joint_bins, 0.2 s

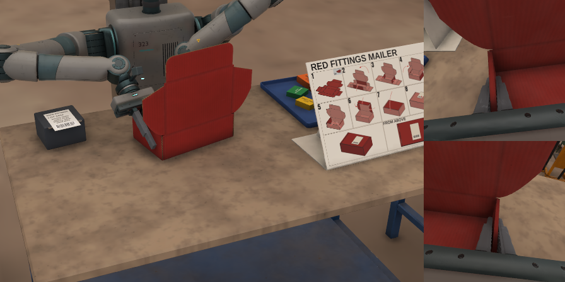R joints 109 51 -103 130 -132 66 -101, 659 -186 39, 79 18 -59, 22 -98 -1, 11. L joints 127 10 -119 126 67 -82 131, 600 51 22, 74 18 -64, 24 -97 0, 10. Torso joints 464. Base. Camera 2156 -630 917, -81 33 -49, 38 93 1

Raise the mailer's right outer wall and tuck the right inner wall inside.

124 128 127 129 122 128 131 16 128 128 128 128 128 128 128 16 128 128 128 128
